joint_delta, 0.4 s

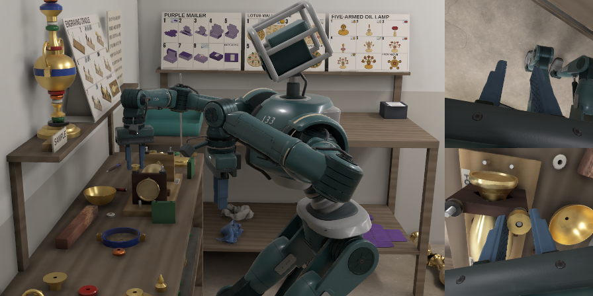R joints 96 44 -85 100 -84 99 -40, 465 -196 898, 0 0 -100, 99 10 0, 28. L joints 105 78 -79 126 -72 109 -129, 322 322 951, -1 0 -100, 0 -100 0, 32. Torso joints 257. Base. Camera 639 1586 1420, -24 -94 -25, -97 24 1

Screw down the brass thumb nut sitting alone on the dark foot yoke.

R514501480496510491870472 L500500500500500500501500 B500500500
